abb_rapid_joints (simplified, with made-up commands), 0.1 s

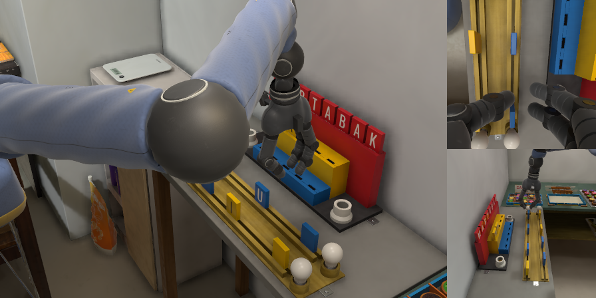R joints -8 105 15 119 -84 12 140, 560 -609 169, 12 -3 -99, 95 -28 12, 19, tips 0 -21 176, 15 20 178, -15 20 178. Torso joints 570. Camera -241 -1166 841, 61 57 -54, 68 -73 0
MoveAbsJ [-7.5,105.4,15.2,119.3,-83.9,11.7,140.1], v10, fine, tool0;
g_MoveTo 18.6;
Set_thumb [0.0,-21.0,176.3];
Set_index [15.2,20.2,178.4];
Set_middle [-15.2,20.1,178.4];
Set_torso [570.3];

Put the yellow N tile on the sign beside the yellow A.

MoveAbsJ [-1.1,106.8,6.2,118.8,-83.7,14.1,137.9], v400, fine, tool0;
g_MoveTo 19.2;
Set_thumb [0.0,-20.8,176.4];
Set_index [15.2,20.1,178.4];
Set_middle [-15.2,20.0,178.5];
Set_torso [569.5];
